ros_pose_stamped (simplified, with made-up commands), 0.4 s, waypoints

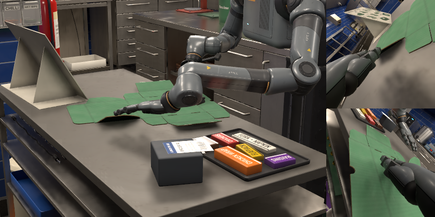R 359 -64 842, 8 11 -99, 58 80 14, 26, tips 58 103 74, 33 143 96, 6 149 107, -22 144 97. L 642 278 853, 30 -14 -94, -50 82 -28, 28, tips 58 -103 74, 33 -142 97, 6 -153 101, -22 -144 97. Base. Camera 1049 1727 1404, -29 -91 -30, -95 31 -1
right_pose: {position: {x: 0.3589, y: -0.0641, z: 0.8420}, orientation: {x: 0.309, y: 0.949, z: 0.064, w: 0.024}}
right_gripper: {position: 0.0263}
right_thumb: {thumb_x: 0.0578, thumb_y: 0.1030, thumb_z: 0.0735}
right_index: {index_x: 0.0334, index_y: 0.1430, index_z: 0.0963}
right_middle: {middle_x: 0.0056, middle_y: 0.1487, middle_z: 0.1067}
right_ring: {ring_x: -0.0219, ring_y: 0.1442, ring_z: 0.0965}
left_pose: {position: {x: 0.6421, y: 0.2784, z: 0.8535}, orientation: {x: -0.281, y: 0.945, z: -0.113, w: 0.123}}
left_gripper: {position: 0.0282}
left_thumb: {thumb_x: 0.0583, thumb_y: -0.1030, thumb_z: 0.0743}
left_index: {index_x: 0.0333, index_y: -0.1424, index_z: 0.0966}
left_middle: {middle_x: 0.0056, middle_y: -0.1530, middle_z: 0.1012}
left_ring: {ring_x: -0.0218, ring_y: -0.1439, ring_z: 0.0974}
base: {forward: 0.0000, left: 0.0000, turn_left: 0.000}

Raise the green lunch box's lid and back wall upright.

right_pose: {position: {x: 0.3514, y: -0.0679, z: 0.8000}, orientation: {x: 0.313, y: 0.948, z: 0.060, w: 0.026}}
right_gripper: {position: 0.0271}
right_thumb: {thumb_x: 0.0579, thumb_y: 0.1030, thumb_z: 0.0735}
right_index: {index_x: 0.0337, index_y: 0.1429, index_z: 0.0964}
right_middle: {middle_x: 0.0056, middle_y: 0.1535, middle_z: 0.1007}
right_ring: {ring_x: -0.0222, ring_y: 0.1441, ring_z: 0.0965}
left_pose: {position: {x: 0.6606, y: 0.2577, z: 0.8095}, orientation: {x: -0.276, y: 0.947, z: -0.109, w: 0.123}}
left_gripper: {position: 0.0281}
left_thumb: {thumb_x: 0.0578, thumb_y: -0.1032, thumb_z: 0.0743}
left_index: {index_x: 0.0334, index_y: -0.1425, index_z: 0.0965}
left_middle: {middle_x: 0.0056, middle_y: -0.1521, middle_z: 0.1018}
left_ring: {ring_x: -0.0219, ring_y: -0.1433, ring_z: 0.0975}
